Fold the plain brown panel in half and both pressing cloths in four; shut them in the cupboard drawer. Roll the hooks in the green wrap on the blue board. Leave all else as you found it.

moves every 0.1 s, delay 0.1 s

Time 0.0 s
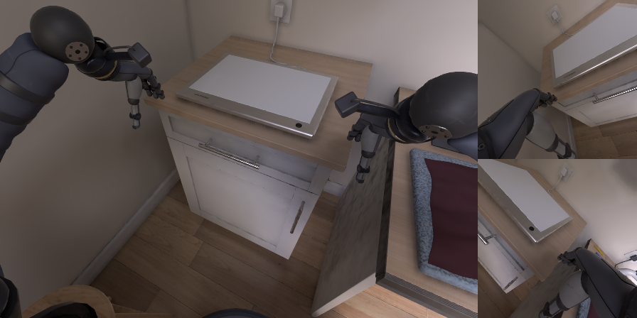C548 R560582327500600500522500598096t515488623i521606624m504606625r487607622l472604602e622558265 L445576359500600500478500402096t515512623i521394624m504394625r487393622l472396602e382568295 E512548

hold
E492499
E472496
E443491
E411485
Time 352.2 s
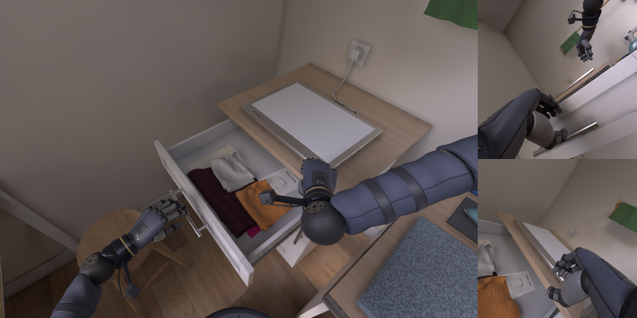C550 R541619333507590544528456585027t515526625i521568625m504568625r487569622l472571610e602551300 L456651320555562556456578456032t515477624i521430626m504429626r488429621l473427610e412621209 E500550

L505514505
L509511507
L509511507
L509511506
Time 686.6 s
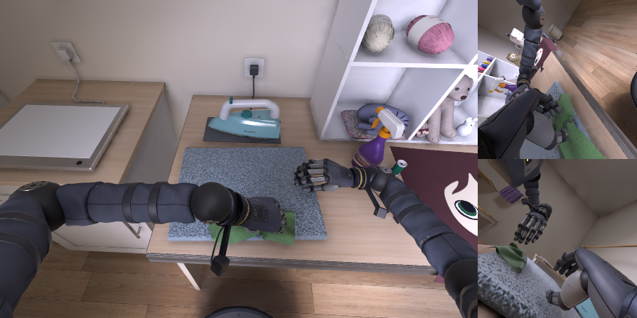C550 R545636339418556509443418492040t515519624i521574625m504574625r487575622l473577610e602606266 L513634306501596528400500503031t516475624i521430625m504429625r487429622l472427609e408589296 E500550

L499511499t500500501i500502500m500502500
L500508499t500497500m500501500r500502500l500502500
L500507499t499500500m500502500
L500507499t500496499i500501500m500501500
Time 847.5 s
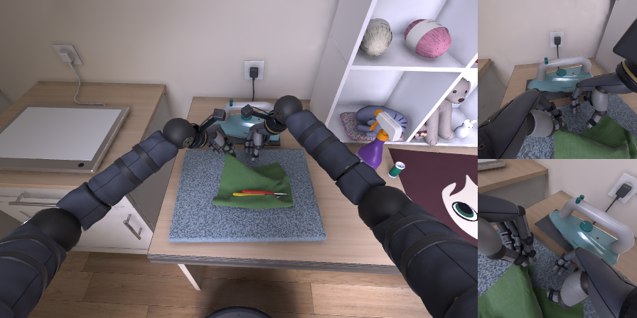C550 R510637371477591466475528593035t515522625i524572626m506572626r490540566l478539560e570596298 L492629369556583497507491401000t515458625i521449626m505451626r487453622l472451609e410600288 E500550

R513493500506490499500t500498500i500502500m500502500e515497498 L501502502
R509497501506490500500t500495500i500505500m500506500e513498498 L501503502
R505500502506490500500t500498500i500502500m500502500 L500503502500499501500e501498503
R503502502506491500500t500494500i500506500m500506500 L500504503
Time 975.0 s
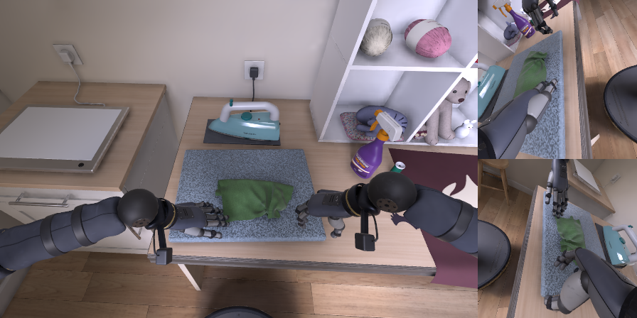C550 R549635306515598491415517550059t514510624i524584625m506585625r490541566l479539560e627582252 L467648304485599492413483454029t555396574i527357597m504347602r482355597l460377585e380591266 E500550

Rt531519499i501516498m500509501r500499507l500500501 Lm500496493
Rt552543486i502537490m499528501r498507532l500500514 Lm500498496
Rt548563468i502546480m499550490r494547553l492522540 Lm500502503
Rt517570455i501536478m498551481r490591532l482564536 Lm500502504
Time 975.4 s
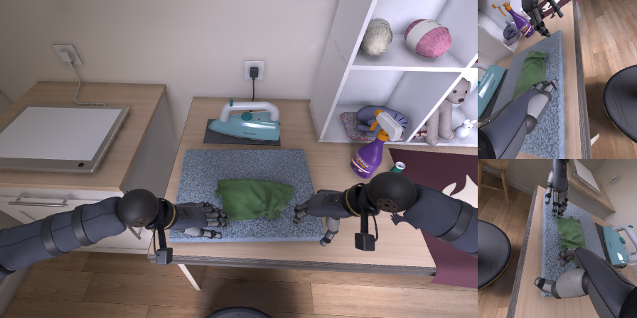C550 R549636306515598491415517550056t558537618i526612620m506605627r490542589l479538569e627582252 L467648304485598492413483454031t555396574i527357597m504343597r482355597l460377585e380591266 E500550

Rt489555462i500519485m499536478r493591499l478580508 Lm500503504
Rt483531477i500508492m499517486r500553482l487558486
Rt489511493i501506494m500508493r502517488l497524484
Rt495503499m500504497r501508492l502507493
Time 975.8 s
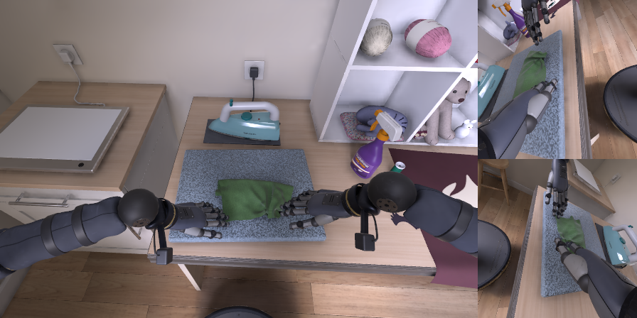C550 R549635306515598491415517550029t558603574i526641599m505652603r482639604l458620588e627582252 L467648304485598492413483454029t555396574i527357597m504347601r482355597l460377585e380591266 E500550

R499502499r500506494
R496506499t498501501
R493510500
R492510501
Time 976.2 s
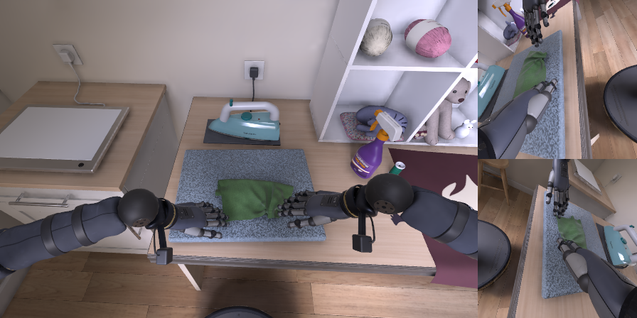C550 R548637306515598491415517550030t556604575i527643597m505654602r482645598l460622585e626583252 L467648304485598492413483454029t555396574i527357597m504347601r482355597l460377585e380591266 E500550

R492510501
R492510500
R494509499
R498508499t500500499
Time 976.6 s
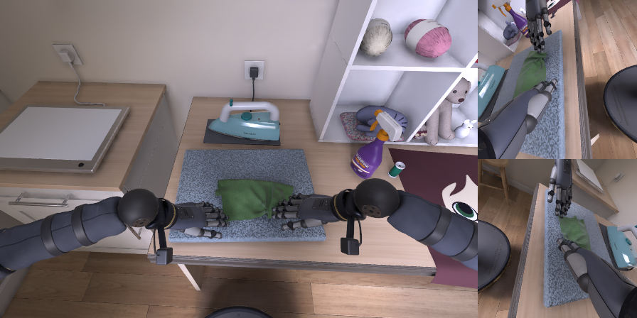C550 R545642306515598491415517550029t556604575i527643597m505654602r482645598l460622585e624587253 L467648304485598492413483454029t555396574i527357597m504347601r482355597l460377585e380591266 E500550

R500507500
R500507500
R499506500
R500506500
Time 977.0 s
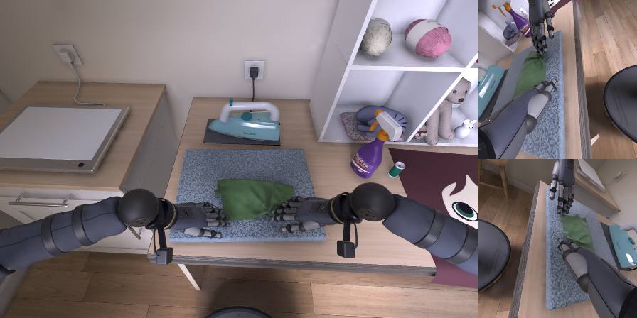C550 R545645306515598491415517550029t555604574i527643597m505654602r482645598l460622585e623589253 L467648304485598492413483454029t555396574i527357597m504347601r482355597l460377585e380591266 E500550

R500506500
R500507499
R500505499
hold
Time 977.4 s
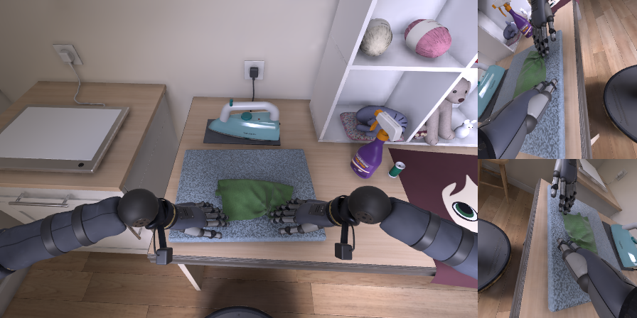C550 R545647306515598491415517550030t555604574i527643597m505654602r482645598l460622585e622590253 L467648304485598492413483454029t555396574i527357597m504347601r482355597l460377585e380591266 E500550

R500501500
Rm500499500
Rm499499499
R501501499m499500499 L499500500
R504501499m499499499 L498500500
R505501498m500499498 L498500500
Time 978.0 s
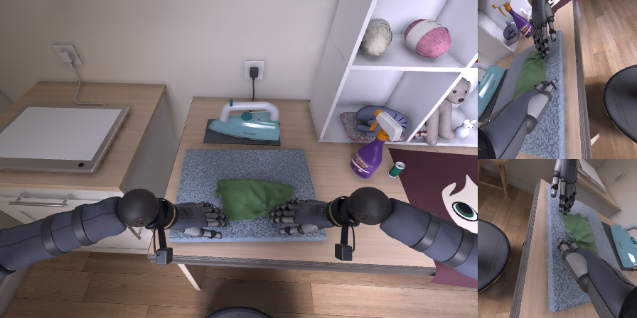C550 R545648306514599492415516550029t555604574i527643597m504653603r482645598l460622585e623590252 L467648304485598492413483454029t555396574i527357597m504347601r482355597l460377585e380591266 E500550

R506501498 L498500500
R505501498m500500496 L497500500
R505500499m500500498 L497500500
R504500499m500500501 L497500499
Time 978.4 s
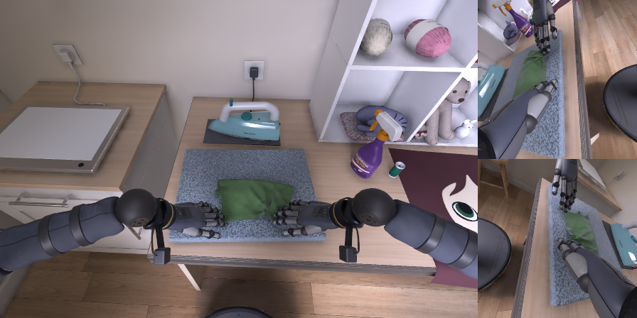C550 R547648305515599491415517550029t555604574i527643597m504653600r482645598l460622585e624588251 L465648304485598492413483454029t555396574i527357597m504347601r482355597l460377585e379590265 E500550

R504500499m500500503
R505500498 L498500500
R505500498m500498503 L497500500
R505500498m500499502 L497500500
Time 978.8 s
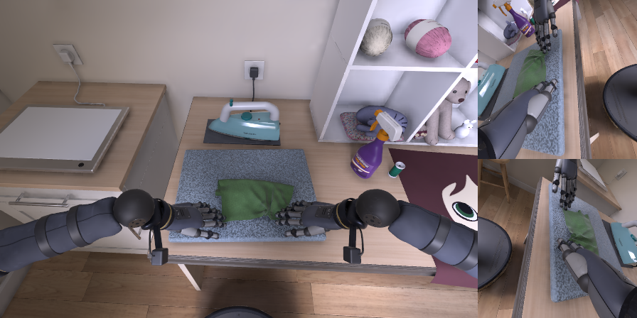C550 R549648305515599491415517550030t555604574i527643597m504654600r482645598l460622585e625586250 L465648304485598492413483454029t555396574i527357597m504347601r482355597l460377585e378590265 E500550

R505500498m500499502 L497500499
R505500498m500498502
R505500498m500498503 L498500500
R505501498 L497500500
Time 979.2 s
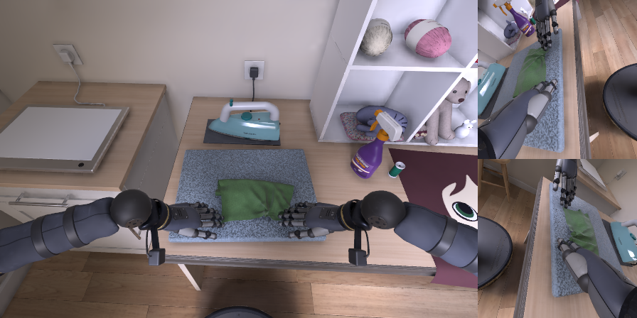C550 R551648304515599492415517550030t555604574i527643597m504654601r482645598l460622585e626584249 L463648304485598492413483454029t555396574i527357597m504347601r482355597l460377585e377589264 E500550

R505501498m500498503 L497500500
R505500498m500497503 L497500499
R505500498m500497503 L497500499
R505501498
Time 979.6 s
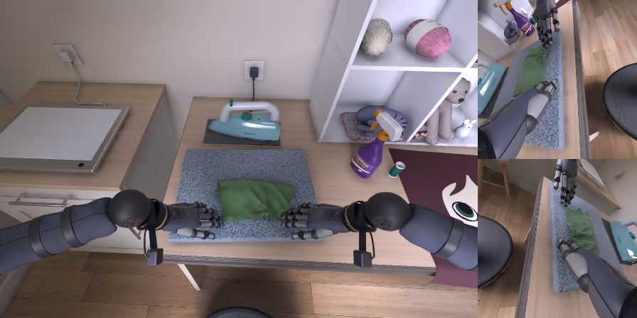C550 R553648303515599492415517550030t555604574i527643597m504654602r482645598l460622585e628582247 L462648304485598492413483454029t555396574i527357597m504347601r482355597l460377585e377588263 E500550

Rm500497502
Rm500497501
hold
Rm500499498
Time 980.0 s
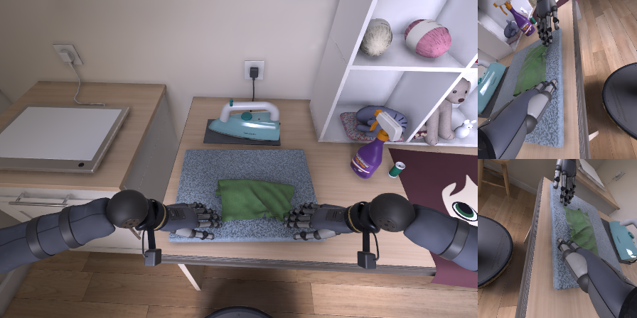C550 R554648303514599492415516550029t555604574i527643597m505653603r482645598l460622585e629581247 L462648304485598492413483454029t555396574i527357597m504347602r482355597l460377585e376588263 E500550

R500501500
Rm500500499
Rm500500501
L503498500
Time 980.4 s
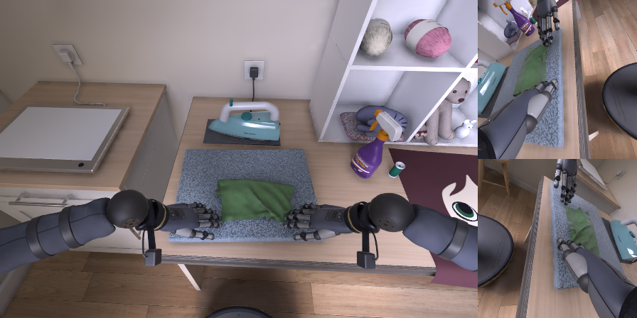C550 R554648303515599491415517550029t555604574i527643597m505652601r482645598l460622585e628581247 L462648304485598492413483454029t555396574i527357597m504347602r482355597l460377585e376588263 E500550

Rm499499502 L509495501
Rm499499502 L514493502
Rm500499502 L517492502
Rm500498503 L519493503
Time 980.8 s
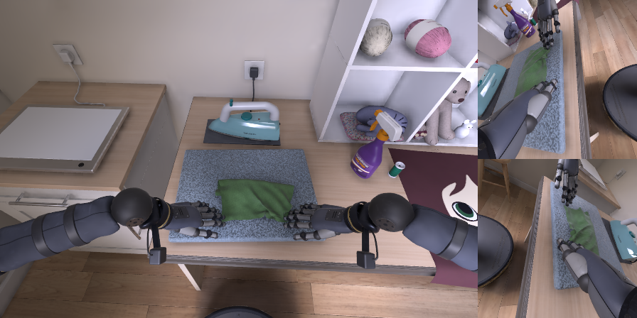C550 R554648303515599492415517550029t555604574i527643597m504653601r482645598l460622585e628581247 L465646304485598492413483454029t555396574i527357597m504347602r482355597l460377585e378589265 E500550

Rm500499502 L522496504
L525499504
L527500505
L522501505
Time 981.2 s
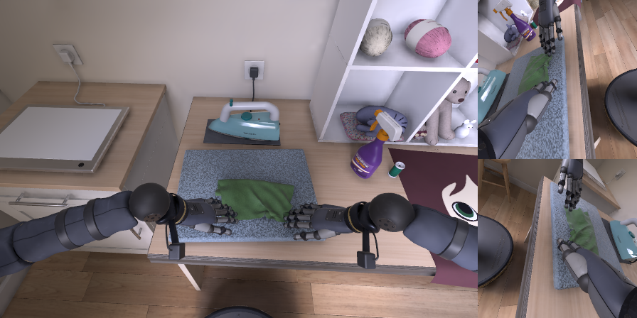C550 R554648303515599492415517550029t555604574i527643597m504653602r482645598l460622585e628581247 L474644305485598492413482454029t555396574i527357597m504347602r482355597l460377585e386594271 E500550

L512503502
L503506500
Rm499499501 L500506499
L500506500
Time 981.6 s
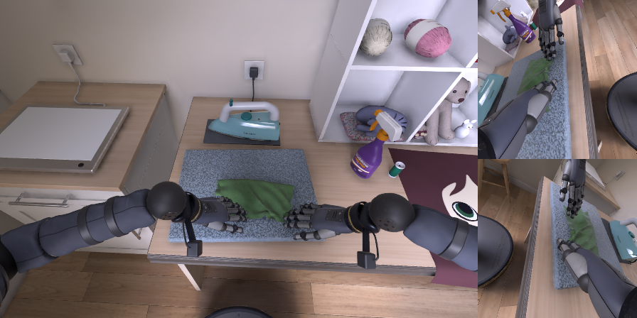C550 R554648303514599492415517550029t555604574i527643597m505653602r482645598l460622585e628581247 L480645307484598492413482454029t555396574i527357597m504347602r482355597l460377585e391598275 E500550

L501505500
L501504500
L498502500
L496501500
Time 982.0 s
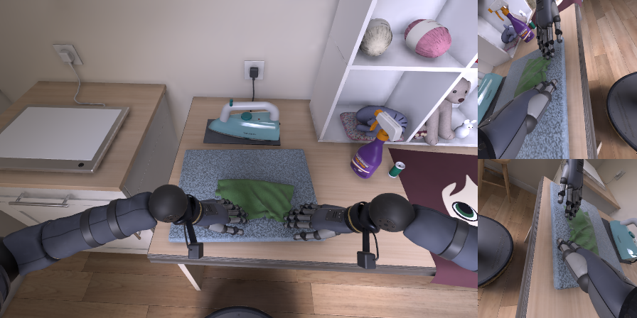C550 R554648303514599492415517550029t555604574i527643597m504653602r482645598l460622585e628581247 L481648306485598492413482454029t555396574i527357597m504347602r482355597l460377585e391598274 E500550

L495500500
L495500500m500500501
L495500499
L496500499
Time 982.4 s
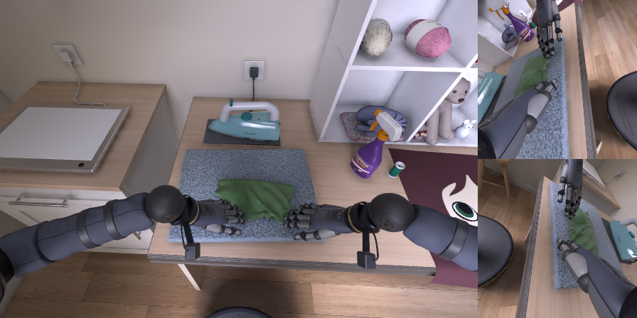C550 R554648303514599492415517550029t555604574i527643597m504653602r482645598l460622585e628581247 L479648306485598492413483454030t555396574i527357597m504346601r482355597l460377585e390598273 E500550

L496500499
L496500499
Rm500500501 L496500499
L496501500
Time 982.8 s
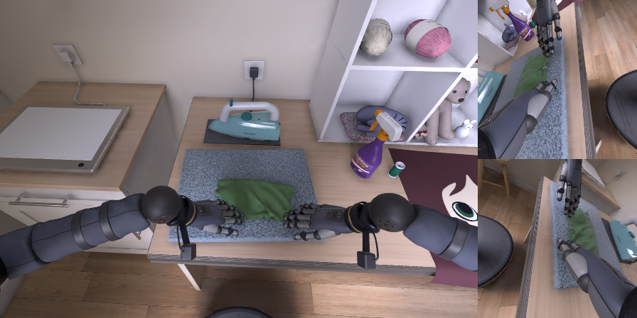C550 R554648303514599492415517550029t555604574i527643597m504653602r482645598l460622585e628581247 L477648306485598492413483454030t555396574i527357597m504346602r482355597l460377585e388597272 E500550

L495501500
L496500499m500501501
Rm500499501 L498500499
hold
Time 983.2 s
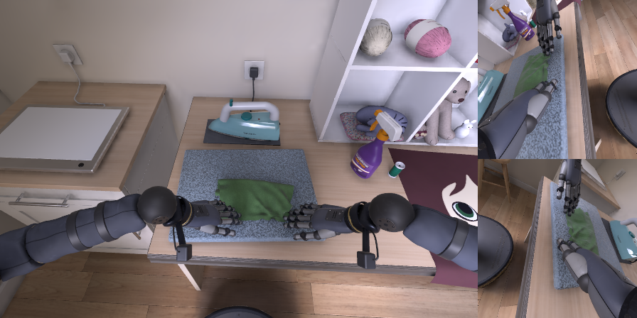C550 R554648303514599492415517550030t555604574i527643597m504654602r482645598l460622585e628581247 L475648306485599492413483454030t555396574i527357597m504346601r482355597l460377585e387596271 E500550

Rm500499500 Lm500501501
Rm500499499
R501501499m500499499 Lm500502501
R503501499m500499499
R505501499m500499498
R506501498
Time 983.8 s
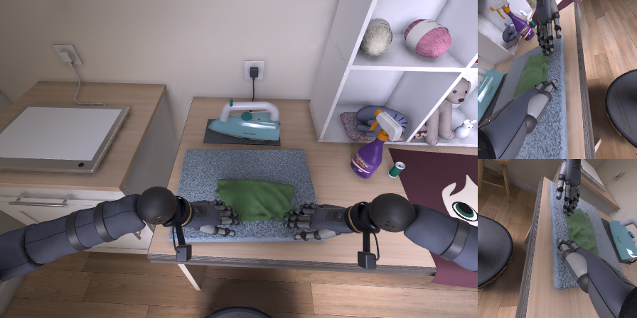C550 R554648303514599492415516550029t555604574i527643597m504653603r482645598l460622585e629581247 L475648306485599492413483454029t555396574i527357597m504347602r482355597l460377585e387596271 E500550

R506501498m500501495
R505500498 Lm500501502
R504500499m500502498
R504500499m500502500
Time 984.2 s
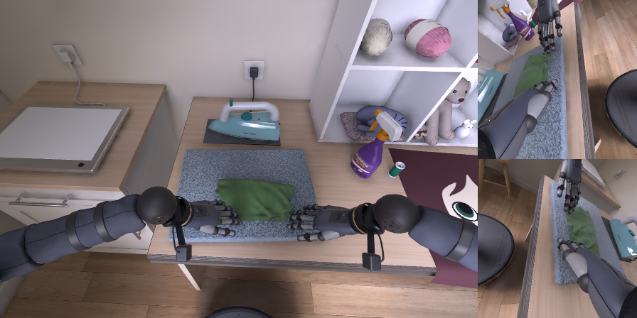C550 R556648302515599491415517550029t555604574i527643597m504654599r482645598l460622585e630579245 L475648306485599492413483454029t555396574i527357597m504347602r482355597l460377585e387596271 E500550

R505500499 Lm500500501
R506500499m500499503
R505500499m500497504
R505500499m500498503
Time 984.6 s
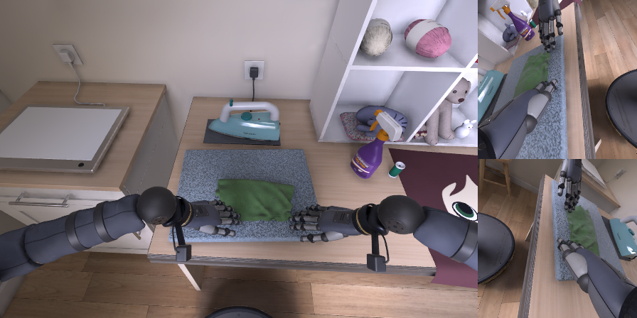C550 R559648301515598491415517550030t555604574i527643597m504656599r482645598l460622585e631577245 L475648306485599492413483454029t555396574i527357597m504346602r482355597l460377585e387596271 E500550

R504500499 Lm500500499
hold
Lm500501500
hold
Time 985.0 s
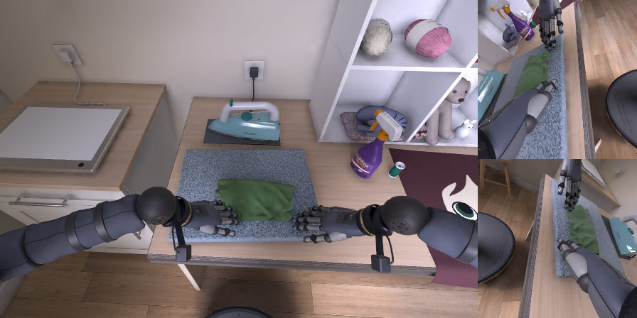C550 R560648301515599491415517550030t555604574i527643597m504654601r482645598l460622585e631575244 L475648306485599492413483454030t555396574i527357597m504346601r482355597l460377585e387596271 E500550

hold
R502495499 L499495500
R504490499 L499489500
R505487500 L499486500
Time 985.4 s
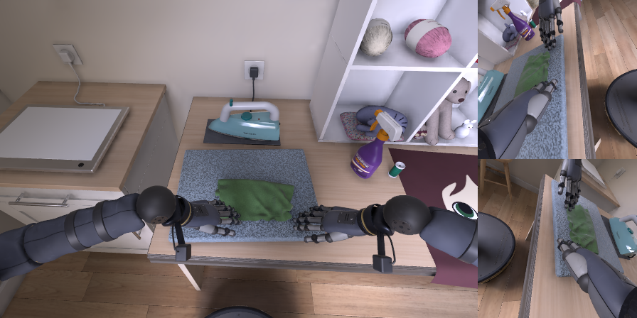C550 R561647301515598491415517550030t555604574i527643597m504654602r482645598l460622585e632575244 L475646305485598492413483454029t555396574i527357597m504347602r482355597l460377585e387596271 E500550

R504487501500499501500 L500487501500499500500m500499500
R502491506502497506500 L505490508501494499500
R500495512505495511500 L512494514501490498500
R500498515506495514500 L516496517501487498500
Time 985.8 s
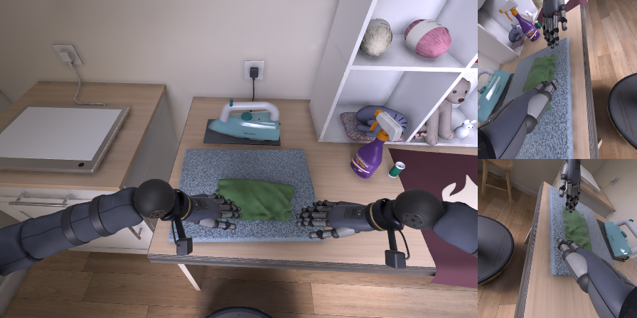C550 R562642303510599494413511547029t555604574i527643597m504654602r482645598l460622585e633570243 L477642308486599492416484449030t555396574i527357597m504346602r482355597l460377585e387595273 E500550

R500498515506495515500 L516496518502486498500
R500498515506494514500 L516496517502487498500
R499498515506494514500 L515496517502487498500
R498498515506494514500 L516495517502487499500
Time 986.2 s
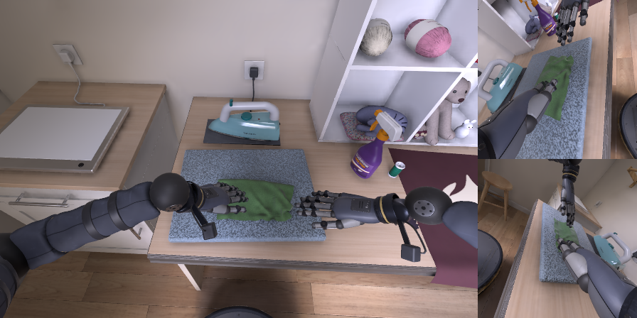C550 R561641310486599504409486539029t555604574i527643597m504654602r482645598l460622585e633570242 L484640316492599491429488431030t555396574i527357597m504346602r482355597l460377585e396600277 E500550

R499498516506494515500 L516496517502487499500
R499498516506494515500 L516496517502487498500e519507510
R499498515507494514500 L515496517502486498500e519506510
R499498515507494514500 L515495517502487498500
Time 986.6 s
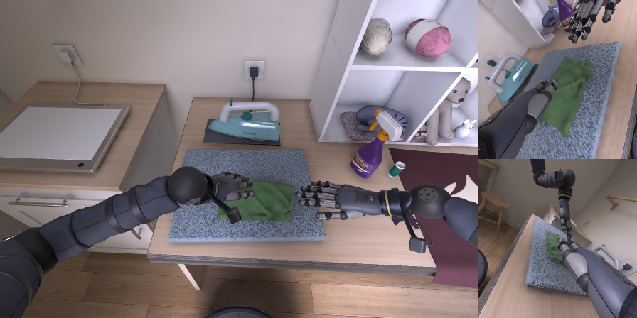C550 R559640316467594510411466530029t555604574i527643597m504654602r482645598l460622585e631575241 L491638322495600492441491420030t555396574i527357597m504346602r482355597l460377585e402603280 E500550

R499498515506494514500e488525506 L516495517502487498500
R498499515506494514500e486526508 L516496517502487498500
R498499516506494514500e484526510 L516496516502487498500
R498499516506494514500 L515496516502487498500
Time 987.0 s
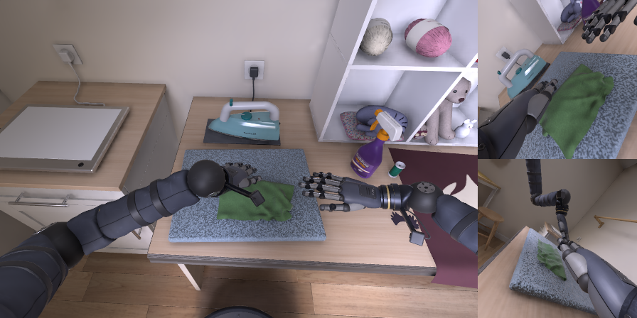C550 R558639323447584514418445518029t555604574i527643597m504654602r482645598l460622585e626586243 L497636330499600494458494409030t555396574i527357597m504346602r482355597l460377585e412605284 E500550

R499499516506494514500 L516496516502487498500
R499499516506495514500 L516496517502487498500
R498499516506495514500 L516496517502487498500
R498499516506494514500 L515495517502487498500
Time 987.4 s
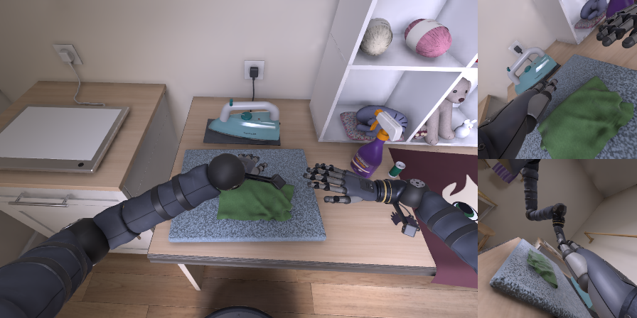C550 R557638330429569516431428506029t555604574i527643597m504654602r482645598l460622585e618597250 L504634337503600497477498403030t555396574i527357597m504346602r482355597l460377585e423607287 E500550

R498499515506494513500 L514496515502487498500
R498500510503496508500 L509497510501492499500
hold
R500500499500500500500
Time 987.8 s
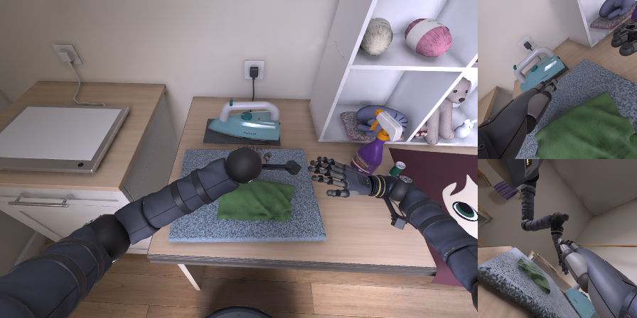C550 R556637335418556515443418496029t555604574i527643597m504654602r482645598l460622585e608604259 L509633343505600499491500400030t555396574i527357597m504346602r482355597l460377585e432607289 E500550

hold
hold
R500500501
L500501500
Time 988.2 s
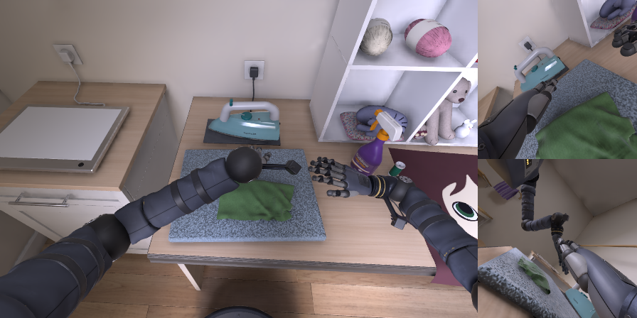C550 R556637335418556515443418497029t555604574i527643597m504654602r482645598l460622585e608604259 L509633343505600499491500400030t555396574i527357597m504346602r482355597l460377585e432607289 E500550

hold
hold
L500500500
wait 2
Lt503502501i499501502m500501500
Lt518518511i498505507m500507506r501502503
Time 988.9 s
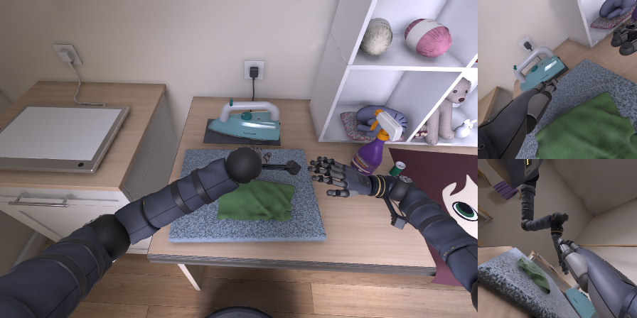C550 R556637335419556515443418497029t555604574i527643597m504654602r482645598l460622585e608604260 L509633343505600499491500400030t555396574i527357597m504346602r482355597l460377585e432607289 E500550

Lt522546529i496520518m500517514r502510510l502502503
Lt501574543i496529522m500533519r503522517l505507509
Lt458589540i496528518m499530515r504526517l509513513
Lt444571522m500525508r503519511l509515513
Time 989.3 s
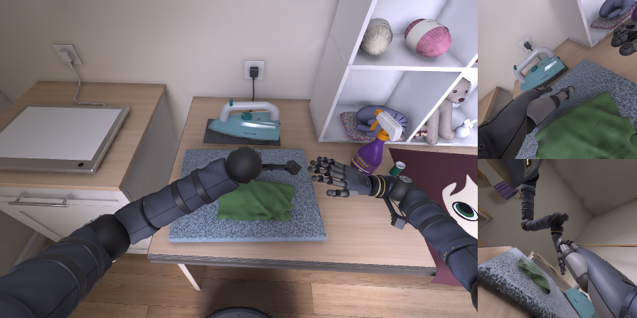C550 R556637335419556515443418497029t555604574i527643597m504654602r482645598l460622585e608604260 L509633343505600499491500400053t576439602i523375614m504366617r484366608l462380588e432607289 E500550

Li499510504m500515503r502513506l506509507
L500500500t479517497r501511504
Lt490508498i500502501l501503502
hold
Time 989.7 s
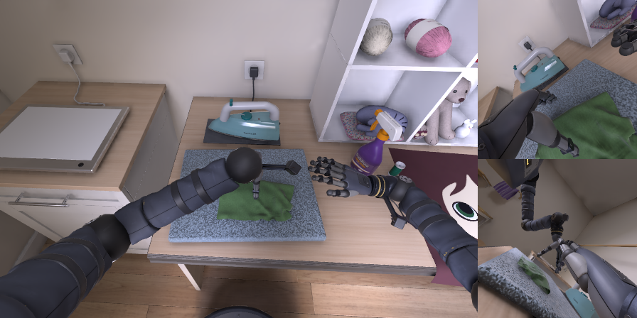C550 R556637335419556515443418497029t555604574i527643597m504654602r482645598l460622585e608604260 L509633343505600499491500400096t521508625i521394624m504392625r487389620l471393601e432607289 E500550

Ll501502501
hold
L500502500t499496501m500501500r500504500l501502502
L500507500t500492503i500503501m500502501
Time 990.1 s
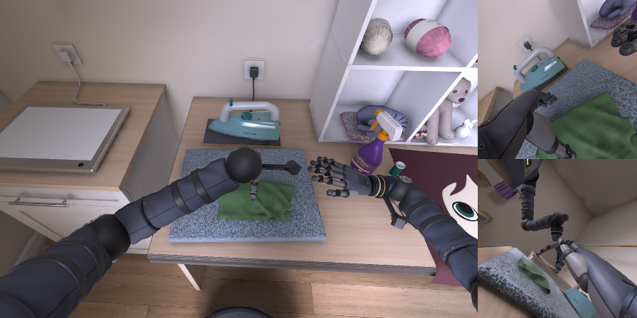C550 R556637335419556515443418497029t555604574i527643597m504654602r482645598l460622585e608604260 L509633343505600499491500400096t515512623i521394624m504393625r488393621l472396602e432607289 E500550

L500512500t500495501i500505501m500506500r500505500l500502502
L500514500501500500500i500504501
L501514500t500498500i500505500m500504500r500504500
L501514500t500499500i500502500m499500500l500502501
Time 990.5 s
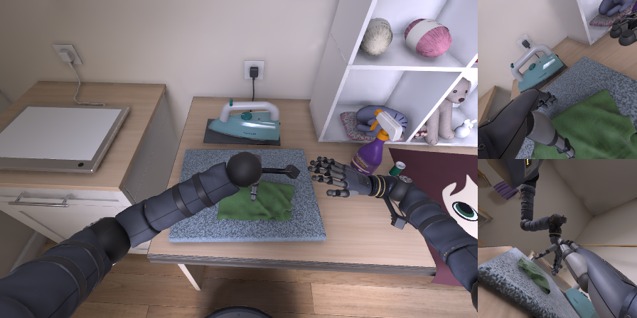C550 R556637335419556515443418497029t555604574i527643597m504654602r482645598l460622585e608604260 L510638343505600500491500400093t515507624i521399625m504398625r488399621l472399604e432609287 E500550

L501513500t500495502i500503501m500501501l500502501
L500510500t500499500i500501500m500503500
L500506500499500500500t499500500i500503500m500501500r500501500
L499504500t499506499i500499500
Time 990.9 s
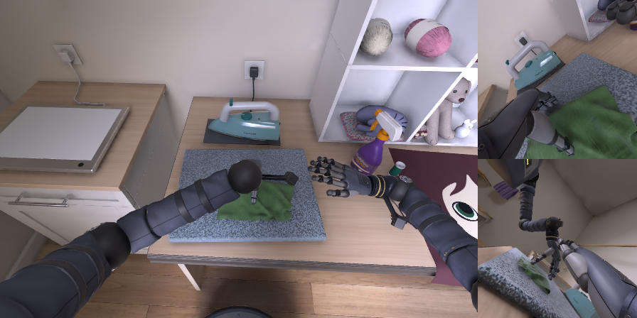C550 R556637335419556515443418497029t555604574i527643597m504654602r482645598l460622585e608604260 L510643343505600500491501400086t516502626i521402626m504400626r488401621l472403606e432610286 E500550

L500504501498500500500t500502500i500499500m500501500r500501500
L500505501t500495501i500502500m500502500
L500504500499500500500t500497500m500505500r500503500l500501501
Li500503500e499498502
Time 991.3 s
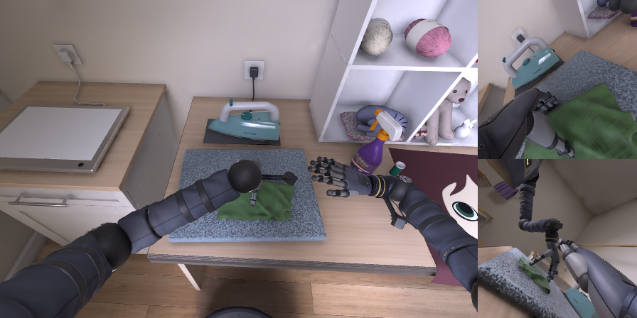C550 R556637335419556515443418497029t555604574i527643597m504654602r482645598l460622585e608604260 L510645343505600498491498400087t515505625i521403626m504402625r488402621l472403606e432610286 E500550

Lt500500499i500503500m500505500r500504500l500503501
L500500500t500498500
L500501500501500500500t500497500i500503500m500504500r500504500l500503501
Lt500497500i500503500m500503500l500502501
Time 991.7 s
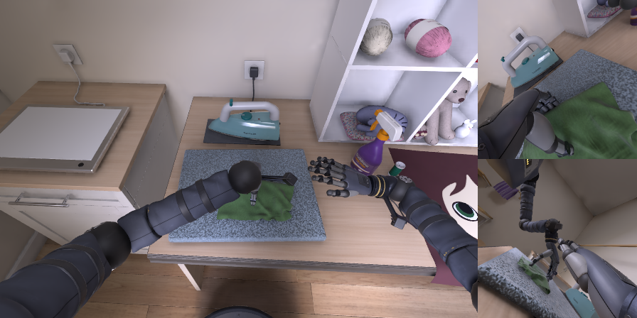C550 R556637335419556515443418497029t555604574i527643597m504654602r482645598l460622585e608604260 L510646343505600497491498400080t515502625i521407626m504407625r488406621l472406607e432610286 E500550

Li500503500m500504500r500504500l500503502
L499500499t500497500i500503500
Li500503500m500504500r500504500l500504501
L500500499501500500500t500497500i500503500
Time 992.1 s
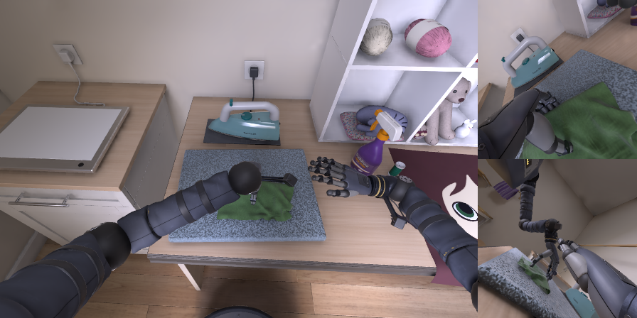C550 R556637335419556515443418497029t555604574i527643597m504654602r482645598l460622585e608604260 L510646343505600498491499400073t515499625i521411626m504411625r488411621l472410609e432610286 E500550

Lt500497500i500504500m500505500r500504500l500502500
Ll500500499
Lt500492500i500504500m500504500r500504500l499499499
Lt500497500i500504500l499497498
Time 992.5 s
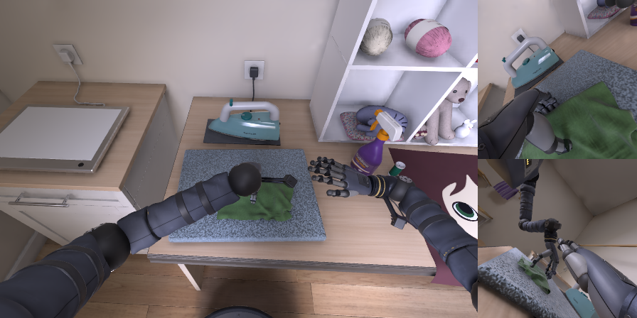C550 R556637335419556515443418497029t555604574i527643597m504654602r482645598l460622585e608604260 L510646343505600499491500400065t515495625i521414626m504415625r488415621l473417611e432610285 E500550

L500501500t500497500
Lt500497500l499492498
hold
Lt500501500i501500500r500501500
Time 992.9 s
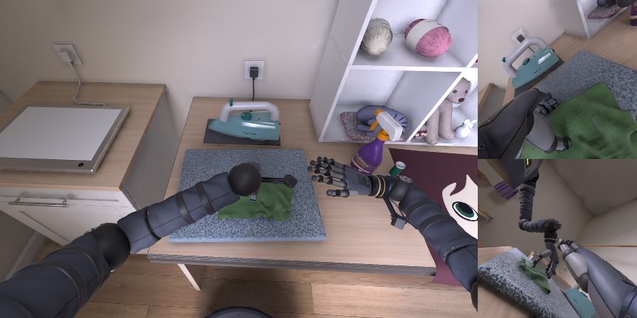C550 R556637335419556515443418497029t555604574i527643597m504654602r482645598l460622585e608604260 L510646343505600499491500400058t515491625i521418626m504417625r488417621l473416611e432610285 E500550

Lt500497500i500503500m500502500r500506500
Lt500493499i500505499m500504499
Lt501489499i500507499
Lt500489499i500507500m500505500r500504500
